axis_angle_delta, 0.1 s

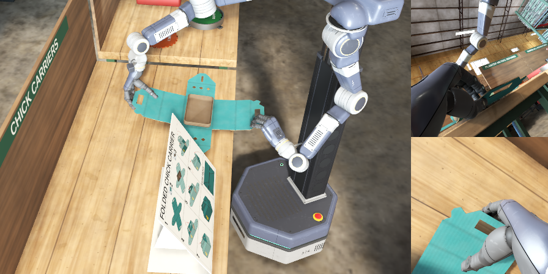R 649 -165 926, -41 39 -82, 76 -36 -55, 90, tips 15 -6 125, 21 99 125, 4 99 126, -13 100 122, -28 100 105. L 260 62 885, 28 -89 -37, -11 35 -93, 0, tips 16 -40 124, 23 -52 125, 4 -51 124, -12 -48 121, -27 -50 109. Base. Camera 1032 1292 2199, -29 -65 -70, -92 38 3

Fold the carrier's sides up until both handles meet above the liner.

right position: 0.7 -0.3 1.0; rotation: -0.28 -0.86 0.43 1.2; gripper: 9.0; thumb: 0.0 0.0 0.0; index: 0.0 0.0 0.0; middle: 0.0 0.0 0.0; ring: 0.0 0.0 0.0; little: 0.0 0.0 0.1
left position: 1.2 -0.8 0.8; rotation: -0.02 0.97 0.22 2.2; thumb: 0.1 -2.5 -1.2; index: -0.4 1.9 -1.0; middle: 0.1 0.4 -0.2; ring: 0.0 0.2 -0.1; little: 0.0 -0.1 0.0
